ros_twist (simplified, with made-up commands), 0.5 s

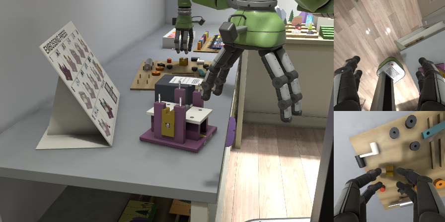R 393 -592 881, 0 0 -100, 38 93 0, 32, tips 18 -25 147, 18 24 147, -18 24 146, -18 -24 147. L 383 456 1019, 0 0 -100, 72 -70 0, 126, tips 18 74 147, 18 -74 147, -18 -74 147, -18 74 147. Base. Camera 548 1036 1229, -5 -93 -36, -100 5 0

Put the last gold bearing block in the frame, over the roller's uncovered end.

right_twist: {linear: {x: -0.001, y: 0.003, z: -0.004}, angular: {x: 0.00, y: 0.00, z: 0.00}}
right_gripper: {position: 0.032}
right_thumb: {thumb_x: 0.000, thumb_y: 0.000, thumb_z: 0.000}
right_index: {index_x: 0.000, index_y: 0.000, index_z: 0.000}
right_middle: {middle_x: 0.000, middle_y: 0.000, middle_z: 0.000}
right_ring: {ring_x: 0.000, ring_y: 0.000, ring_z: 0.000}
left_twist: {linear: {x: 0.000, y: 0.000, z: 0.000}, angular: {x: 0.00, y: 0.00, z: 0.00}}
left_gripper: {position: 0.126}
left_thumb: {thumb_x: 0.000, thumb_y: 0.000, thumb_z: 0.000}
left_index: {index_x: 0.000, index_y: 0.000, index_z: 0.000}
left_middle: {middle_x: 0.000, middle_y: 0.000, middle_z: 0.000}
left_ring: {ring_x: 0.000, ring_y: 0.000, ring_z: 0.000}
cmd_vel: {linear: {x: 0.000, y: 0.000}, angular: {z: 0.000}}
